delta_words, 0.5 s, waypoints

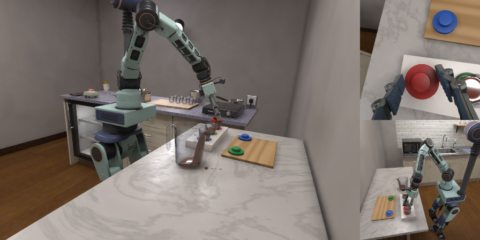R 213 242 1068, 40 92 -1, -4 0 -100, 60. Base. Camera 351, 1 25 97, 100 -4 0

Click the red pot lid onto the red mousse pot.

R right 6 up 28 near 13 tipright 1 B500500500
